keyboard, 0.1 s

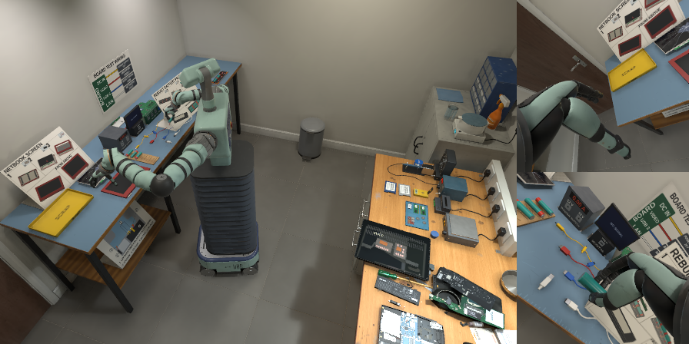R -614 1250 1814, 0 100 0, -94 0 33, 14, tips 12 25 104, 20 52 106, 6 52 105. L -731 1070 1028, 0 100 0, 100 0 2, 81, tips 13 10 103, 18 -89 104, 3 -89 105. Base. Camera 1413, -1 70 72, 100 2 0

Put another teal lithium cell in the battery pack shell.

R> s1 x14 L> s1 B -2 -7 0.0
